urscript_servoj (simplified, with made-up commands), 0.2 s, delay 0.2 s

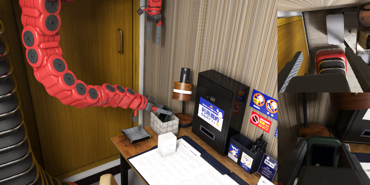R joints -27 -3 16 20 -29 -9 70, 614 -219 117, 87 -9 -48, -6 -100 7, 61. L joints 11 31 -15 2 2 -34 19, 706 51 385, 0 0 -100, 0 -100 0, 80. Torso joints 845. Camera -80 -1145 810, 45 77 -46, 87 -50 1
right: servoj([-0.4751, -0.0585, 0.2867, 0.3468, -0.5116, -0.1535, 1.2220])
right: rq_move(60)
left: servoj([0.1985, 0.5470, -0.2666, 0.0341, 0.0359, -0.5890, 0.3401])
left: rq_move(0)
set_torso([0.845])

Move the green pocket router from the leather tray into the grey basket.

right: servoj([-0.7107, -0.0489, 0.4036, 0.2854, 0.0618, -0.1503, 1.0772])
right: rq_move(96)
left: servoj([0.2011, 0.5467, -0.2681, 0.0348, 0.0360, -0.5896, 0.3407])
